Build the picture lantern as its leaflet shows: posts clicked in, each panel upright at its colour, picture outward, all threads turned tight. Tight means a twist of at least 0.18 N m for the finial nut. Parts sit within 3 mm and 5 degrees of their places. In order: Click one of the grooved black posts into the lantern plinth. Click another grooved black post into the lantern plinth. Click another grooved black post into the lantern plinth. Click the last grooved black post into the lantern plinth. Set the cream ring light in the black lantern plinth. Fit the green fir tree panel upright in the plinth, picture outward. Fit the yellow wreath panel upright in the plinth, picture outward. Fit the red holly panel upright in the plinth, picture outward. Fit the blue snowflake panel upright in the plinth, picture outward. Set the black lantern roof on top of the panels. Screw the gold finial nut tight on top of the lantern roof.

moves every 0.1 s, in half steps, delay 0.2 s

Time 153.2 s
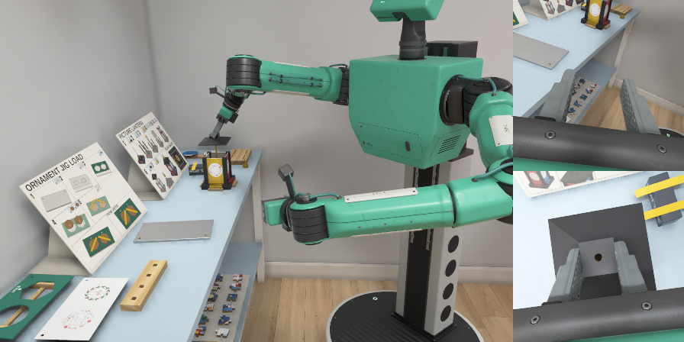C519 R455604668446584507512499599033e491532576 L508598487473520594596500528047e616572428

R502510499e500510494
R503510501e500506494
R503506501
hold
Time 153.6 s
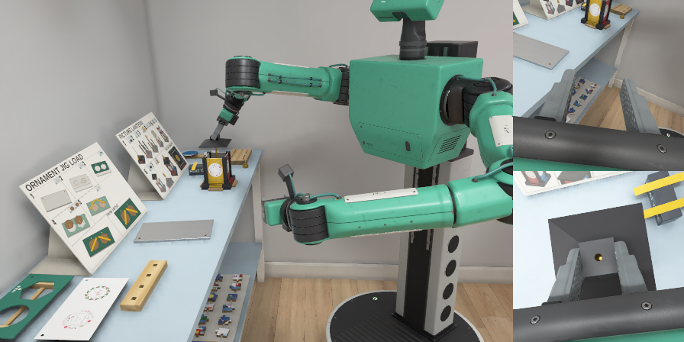C519 R455607668446584507512499599033e491534576 L508598487473520594596500528047e616572428

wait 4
R502498499
hold
hold
hold
R503514501
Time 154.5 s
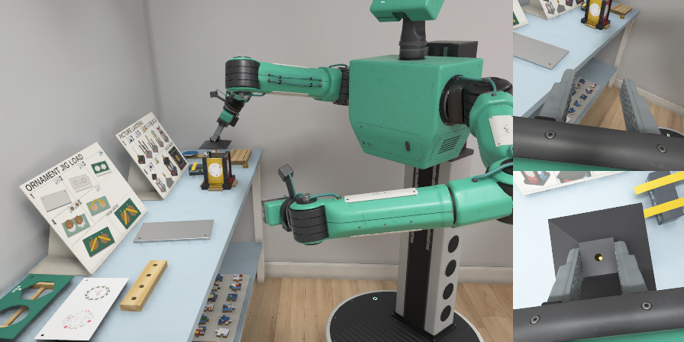C519 R455607668446584507512499599033e491534576 L508598487473520594596500528047e616572428

R503528501
R503532501
R503532501
R503524501
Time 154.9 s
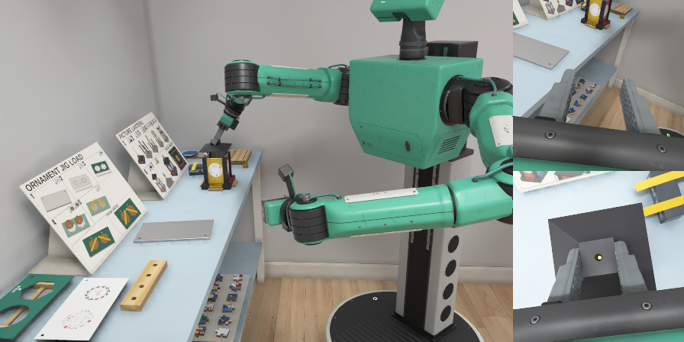C519 R455613668446584507512499599033e490537576 L508598487473520594596500528047e616572428

R503518501
R502512499
R502508499
hold
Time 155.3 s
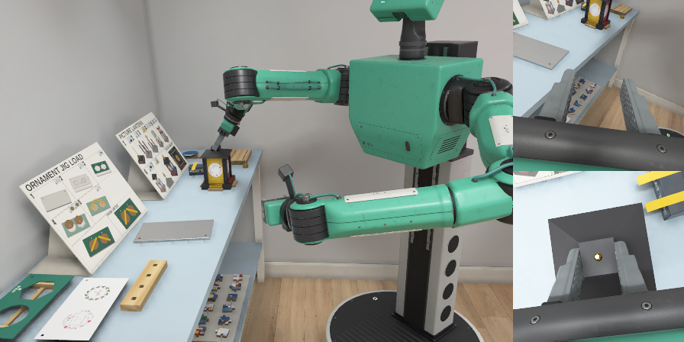C519 R455617668446584507512499599033e489541577 L508598487473520594596500528047e616572428

R503504501
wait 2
R503502501
R503502501500500500517
hold
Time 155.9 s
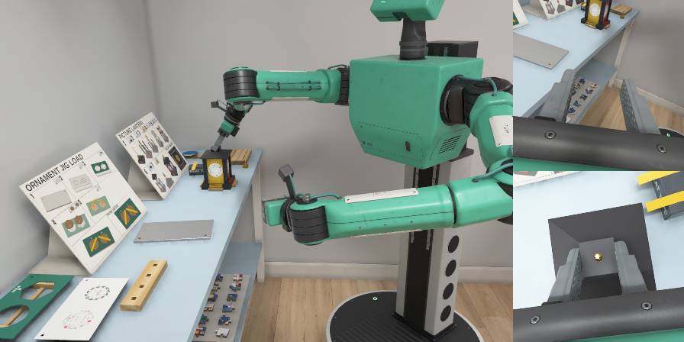C519 R455617668446584507512499599033e489541577 L508598487473520594596500528047e616572428

hold
hold
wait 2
R503474501e505478496
R503448503e509462495
